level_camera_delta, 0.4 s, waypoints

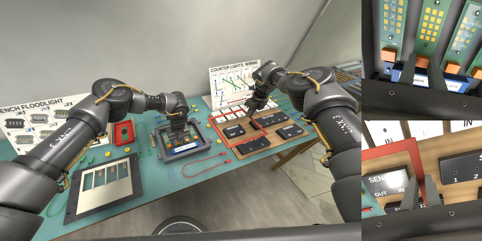R 413 558 556, 0 100 0, 94 0 35, 13. L -14 628 406, 0 100 0, 94 0 34, 21. Base. Camera 1532, 0 74 67, 100 0 0

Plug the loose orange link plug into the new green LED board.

R500500499500500500487 L500498499500500500515 B500500500
